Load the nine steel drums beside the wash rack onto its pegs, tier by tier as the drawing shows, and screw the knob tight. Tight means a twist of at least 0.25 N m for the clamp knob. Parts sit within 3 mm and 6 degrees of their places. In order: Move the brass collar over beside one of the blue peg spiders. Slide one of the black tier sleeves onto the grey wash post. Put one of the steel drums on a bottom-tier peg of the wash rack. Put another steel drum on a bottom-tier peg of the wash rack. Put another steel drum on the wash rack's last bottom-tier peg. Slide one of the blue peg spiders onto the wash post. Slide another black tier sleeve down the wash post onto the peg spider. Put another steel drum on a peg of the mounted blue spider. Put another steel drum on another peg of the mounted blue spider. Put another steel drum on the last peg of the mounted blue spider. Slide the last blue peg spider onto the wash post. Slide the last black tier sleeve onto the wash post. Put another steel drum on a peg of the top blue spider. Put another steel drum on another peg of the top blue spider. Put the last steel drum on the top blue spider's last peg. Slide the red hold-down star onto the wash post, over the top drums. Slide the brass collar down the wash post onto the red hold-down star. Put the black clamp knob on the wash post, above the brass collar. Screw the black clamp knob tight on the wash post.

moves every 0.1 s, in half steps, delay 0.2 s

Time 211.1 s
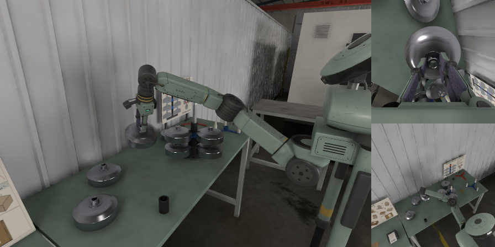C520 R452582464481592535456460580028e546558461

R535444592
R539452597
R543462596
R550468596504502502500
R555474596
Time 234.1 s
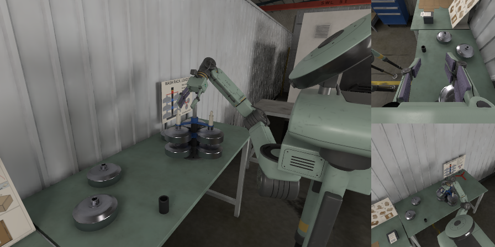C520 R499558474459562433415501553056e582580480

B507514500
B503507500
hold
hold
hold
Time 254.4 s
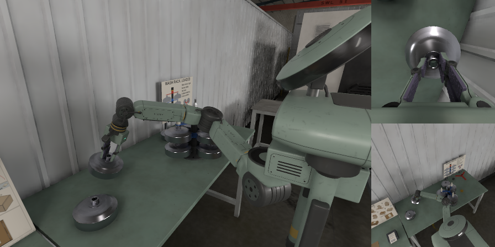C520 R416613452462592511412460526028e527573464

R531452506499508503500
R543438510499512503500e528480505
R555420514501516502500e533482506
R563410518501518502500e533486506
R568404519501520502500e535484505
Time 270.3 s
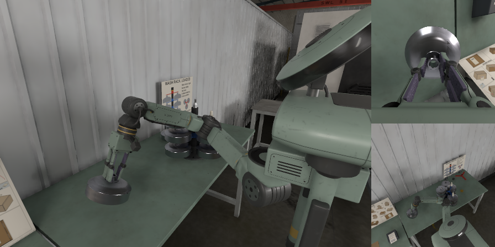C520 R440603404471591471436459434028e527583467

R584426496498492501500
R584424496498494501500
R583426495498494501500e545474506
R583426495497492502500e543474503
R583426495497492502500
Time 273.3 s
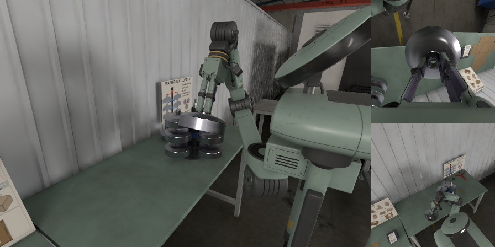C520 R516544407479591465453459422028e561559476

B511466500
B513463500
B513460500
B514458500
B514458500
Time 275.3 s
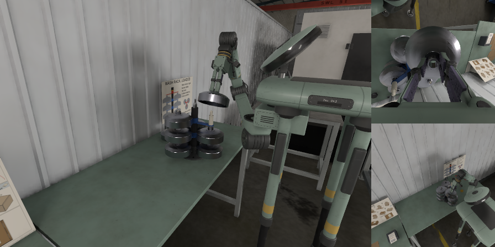C520 R536544494479591465453459422028e581559563

B507477500
B506481500
B506484500
B504488500
B503492500
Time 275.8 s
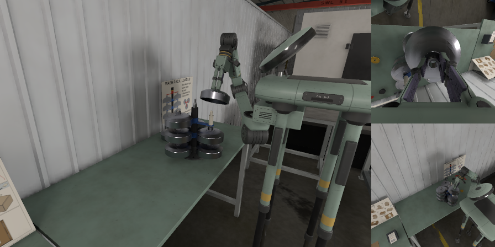C520 R540544510479591465453459422028e585559577

B501496500
hold
hold
hold
hold
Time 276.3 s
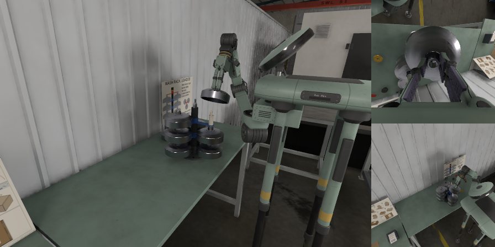C520 R541544514479591465453459422028e586559581

R501492502
R501502502
R500514500
R497534499
R496548498
R494556494499502498500e504536517
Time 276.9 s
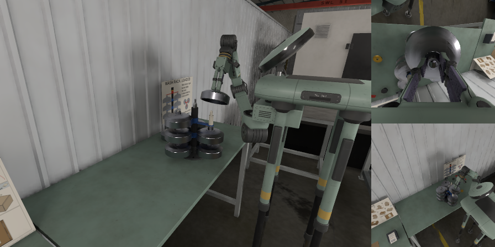C520 R540546513479591465453459422028e586561582

R493550490e503530512
R493532490498500501500e501520509
R496518491e499514506
R499504496e501504502
hold
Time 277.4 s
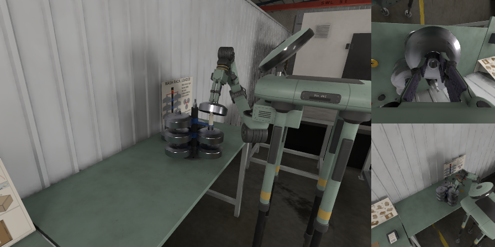C520 R538560512479591465452459422028e586569586

hold
hold
R501490502
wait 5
R502490499
hold
hold
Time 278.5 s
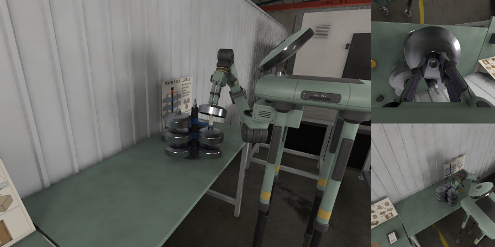C520 R538563511479591465452459422028e586570586

hold
R500494500500500500500
R499498498502500499500
R495504496505500497500
R492508496507500496500
R492510496510500493500
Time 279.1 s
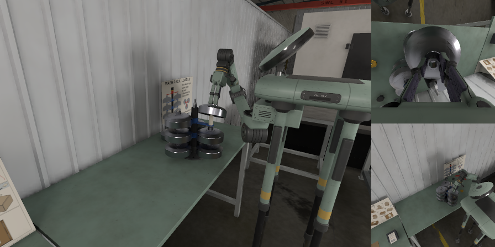C520 R537563510480592466452461422028e586569586

R492510496513500494500
R494506494513500494500
R496502493512500492500
R498498494513500491500
R499498496514500493500
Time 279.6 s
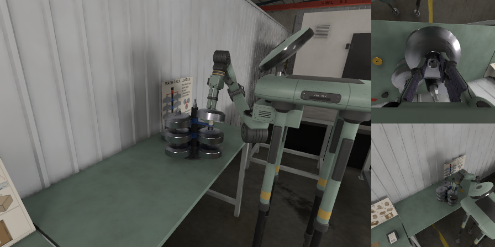C520 R535568509485596475450471418028e582564583

R499500496513500494500
R499504498512500492500
R499506498512500492500
R501508497513500494500e495478486
R502508499511500495500e499482488
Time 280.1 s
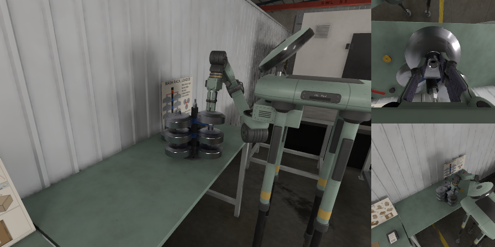C520 R534571508494599489448488415028e579557579

R502508499508500494500e497486492
R502504499507500496500e496490493
R502502499e497494495
R501500502502500499500e499498498
R501498502
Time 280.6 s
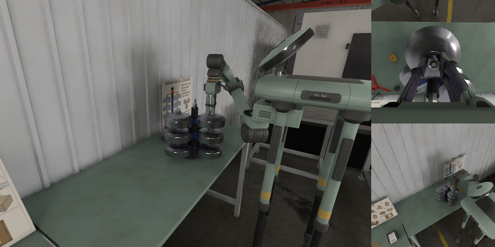C520 R534575507499600499448499415028e577554577

hold
hold
R500490500498500501500
hold
hold
hold
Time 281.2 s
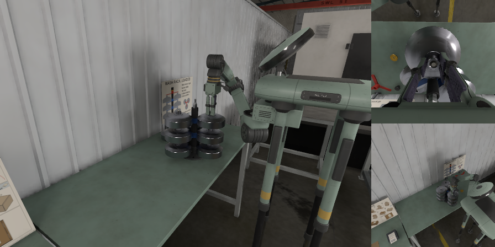C520 R534575507500600499448499415028e577553577

R500490500498500501500
hold
hold
R502492499
hold
R500490500498500501500
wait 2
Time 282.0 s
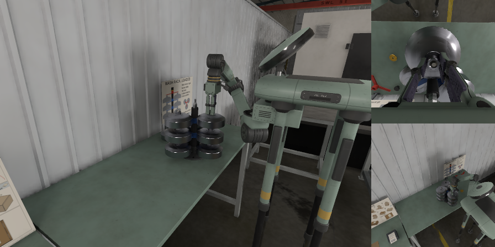C520 R534574507499600498448498415028e577554577

hold
R502500499502500499520
hold
hold
hold
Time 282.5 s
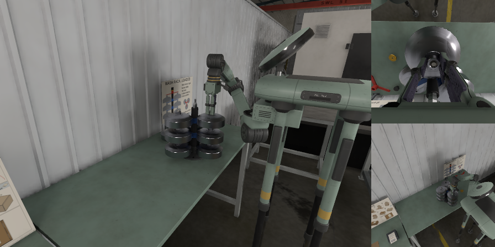C520 R534574507499600498448497415031e577554577

hold
hold
hold
R500494500497500502500
R500484500487500506500
R502468506484502508500
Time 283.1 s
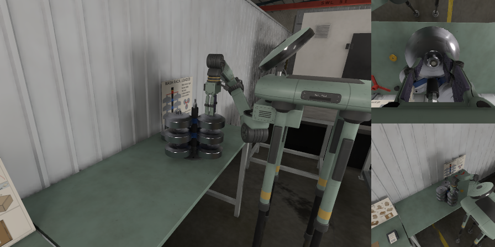C520 R534574507499600498448498415048e577554577

R503454519487506509500
R504462545493514507500
R504482577496522505500e551526519
R483496600501528504500e560526517
R460498612501532504500e556512508
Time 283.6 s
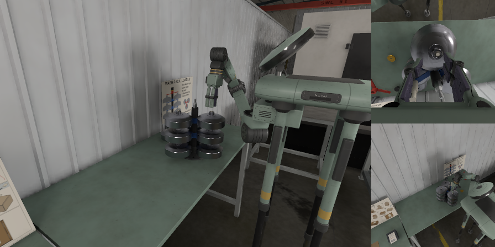C520 R535566514491599488443485419048e581558580

R440500608502534503500e553486493
R430502600503532501500e534476486
R422512596504534499500e503482491
R416526590503534498500e478492496
R414544584504536495500
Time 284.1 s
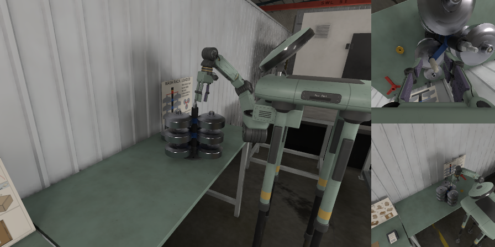C520 R521566542487599491422484439048e595559581

R414560577504536492500
R418574568506536491500
R421586558503536491500
R424594551503534491500
R423600547504534492500
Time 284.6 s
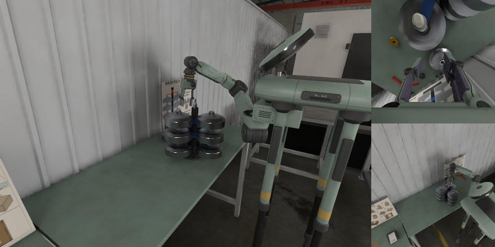C520 R502579561492600496407491465048e585559581

R427598542504534492500
R432592539504532495500
R448582530502524499500
R466568521503514501500
R481552511503508501500
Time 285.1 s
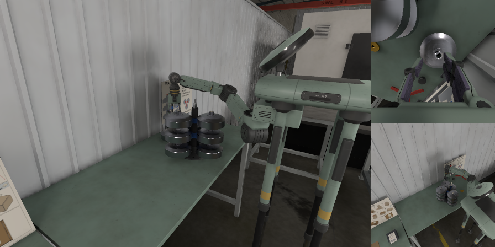C520 R481606574500600500400500497048e569566582

R489540502
R497526499
hold
hold
hold
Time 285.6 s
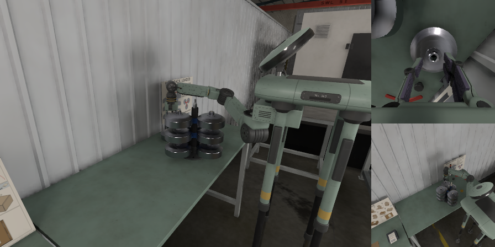C520 R478617576501600500400501502048e566572583

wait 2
R499508498
R497518499
R498530501
R498536501498500501500
R500532500
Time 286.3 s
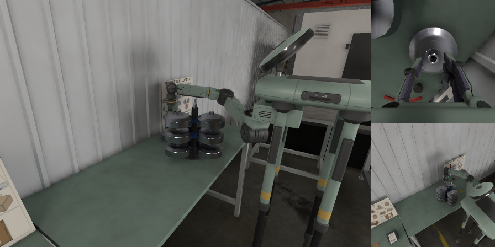C520 R477619576500600500400500502048e566573583

R500524500
R500512500
hold
hold
R500500500500500500467
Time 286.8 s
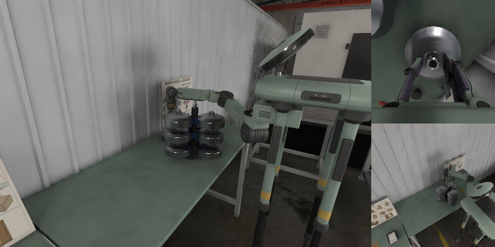C520 R477626576500600500400500502048e566577585

hold
hold
hold
hold
hold
hold
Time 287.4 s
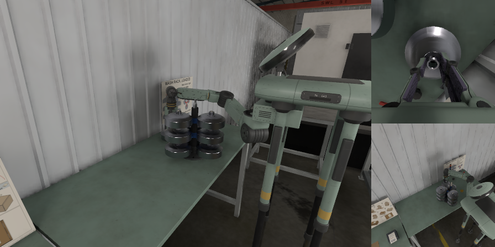C520 R477626576500600500400500502031e566577585

hold
R498500501500494500500
R498500501500480500500
R498500501500466500500
R499500498500462500500
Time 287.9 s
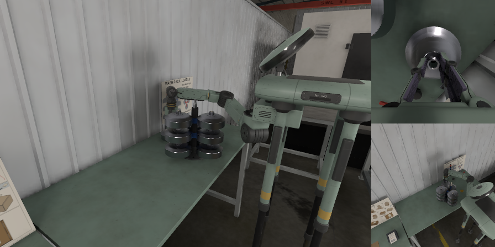C520 R477626576500600500400500501028e566577585

R500498500499470503500
R503496501499484506500
R506492501498494508500
R511486502497498517500
R518480505495500525500
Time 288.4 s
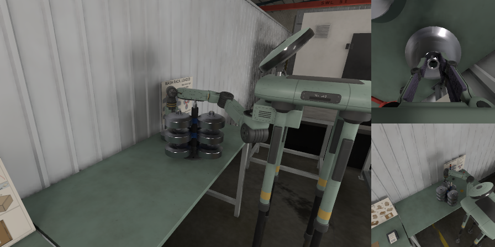C520 R477626577499600499403499478028e567578585

R523476506492500532500
R526476507492500534500
R526476507491502533500
R523478506493502529500
R521480505492500524500
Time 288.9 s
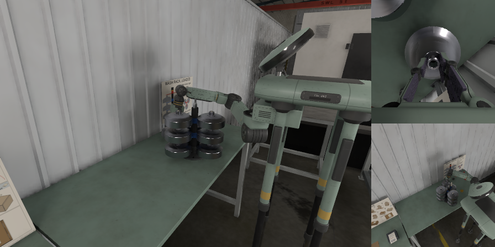C520 R482622577478597495405477477028e583582589

R514474503495500518500
R507464503
R503458501
R504452499499500503500
R503462498
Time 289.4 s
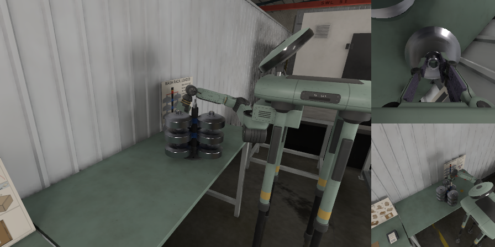C520 R486618579462592490411461479028e596588591

hold
hold
hold
R503490501501500504500
hold
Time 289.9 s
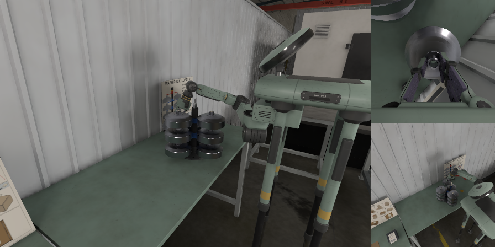C520 R486613579462592490411460479028e595585590

hold
hold
R503482498499498503500
R503470498499496503500
R505452497499492503500
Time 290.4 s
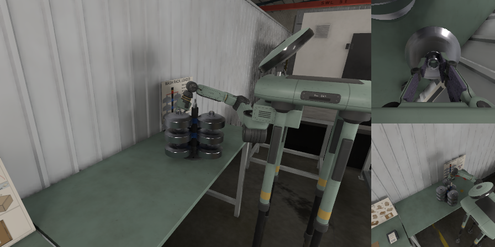C520 R486613579461592491411460479028e595586590

R507438496499488503500
R507416496499482503500
R509402496499480503500
R508390494501478504500
R510390493501478504500
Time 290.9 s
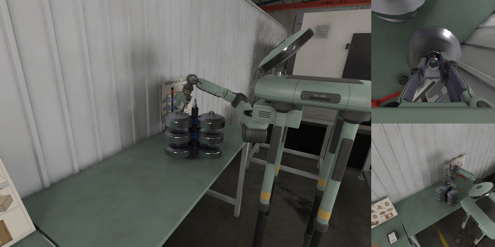C520 R487601578462592486413460470028e593581589

R509386492499476503500
R510390491499476503500
R515392487501474504500e471448479
R520394484501474504500e474448476
R530404477499474503500e480454477
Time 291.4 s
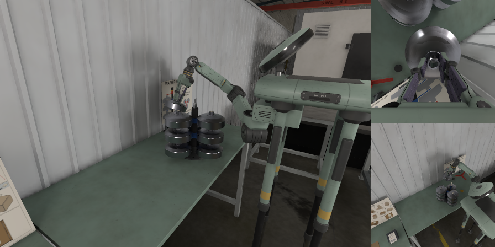C520 R489574576466591478422460452028e584569585

R538418470499474503500e489464481
R547446463499478503500e509484492
R555472456498480501500e527500501
R566488448498480501500e542510508
R576492441498478501500e546514510
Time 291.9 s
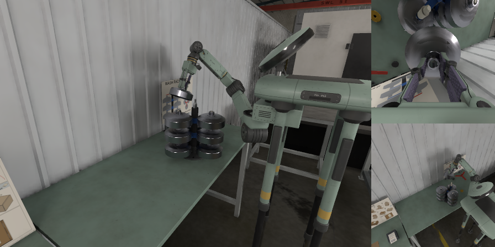C520 R497554570471591471436459435028e581559581

R573496444498480501500e538518510
R561504451498482501500e533518509
R540522463497486499500e538514506
R521534474497492499500e540508502
R505530487e526508502
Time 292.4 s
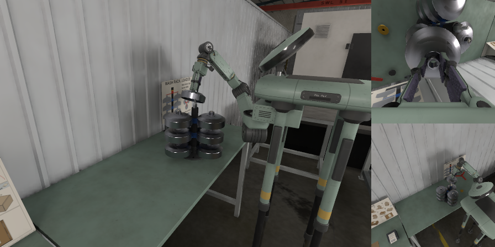C520 R516555554477591466451459423028e591563583

R499518496498498501500e511508502
R498506501e502506503
Re501502502
hold
hold
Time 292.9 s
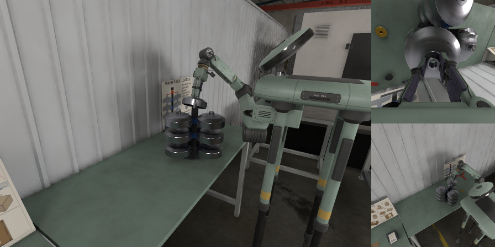C520 R516562552478591465453459422028e597566584

hold
R502492499500500500500
R501492497501500497500
R499494496504500495500
R500496493508500494500
R498498489514500493500
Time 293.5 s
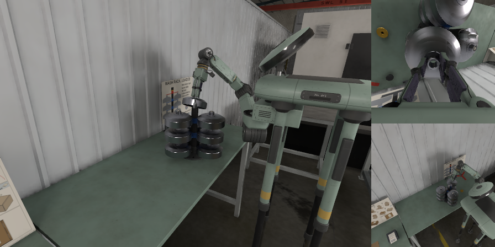C520 R516563551480592466452461421028e596565584

R495498486518500490500
R494500485518500488500
R496502483520500487500
R497502485518500488500
R497502488516500492500e488470482
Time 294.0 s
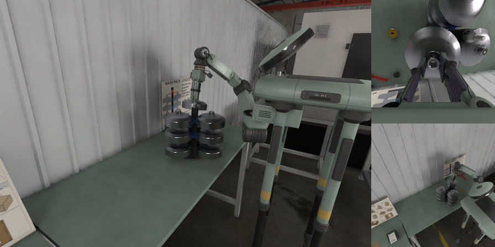C520 R515565549489597480449477417028e592558581

R498508489513500494500e493480486
R499512491508500494500e494488492
R500514493507500496500
R501512497505500497500
R501512497505500497500
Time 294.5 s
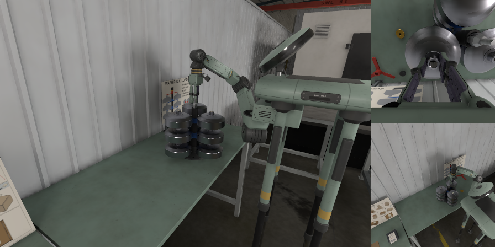C520 R514570545498600494448494415028e589553577

R499510498503500498500
R499506498503500498500
R501502497
hold
hold
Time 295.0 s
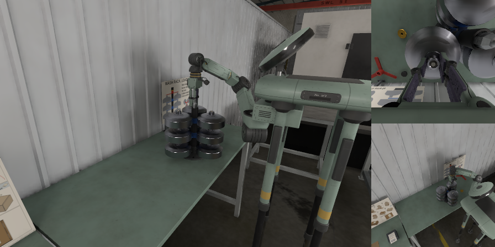C520 R514574545500600499448499415028e588553577

hold
R500490500498500501500
hold
hold
hold
R500490500498500501500
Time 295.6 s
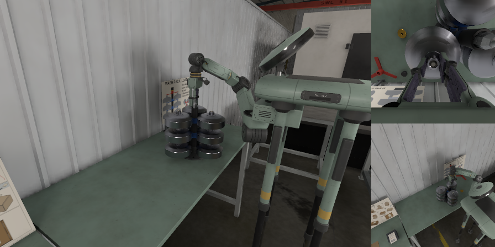C520 R514574545500600499448499415028e588553577

hold
hold
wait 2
R502490499498500501500
hold
hold
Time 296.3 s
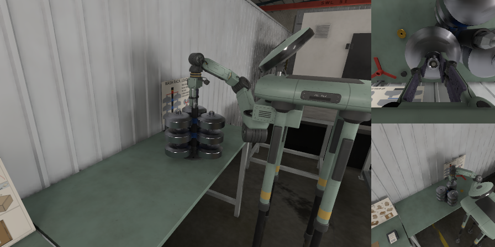C520 R514574545499600498448498415028e588553578

hold
R500500500502500499520
hold
hold
hold
hold
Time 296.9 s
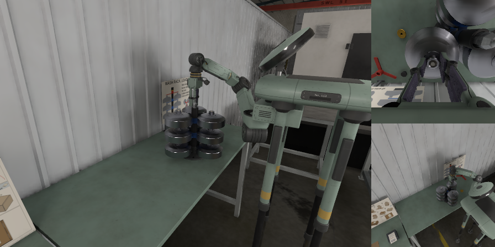C520 R514574545499600498448498415033e588553578

hold
R500496500498500504500
R498488497492500517500
R497478499489504527508
R498468508490512521500
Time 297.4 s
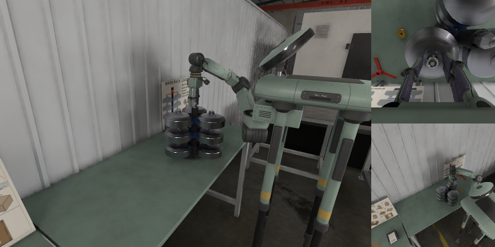C520 R514574545499600498448498415048e589553578

R497470524491526508500
R491496544492546498500
R489522566492564491500e527486489
R488538578488578486500e524484489
R488542585487588485500e506504501
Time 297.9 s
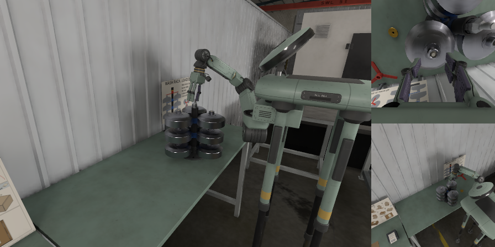C520 R512568550484598491433483428056e595555579

R487546591489592483500e496512508
R487546588490590485500
R488544590491592487500e494512509
R492544588491592490500e495524513
R493548589489592495500
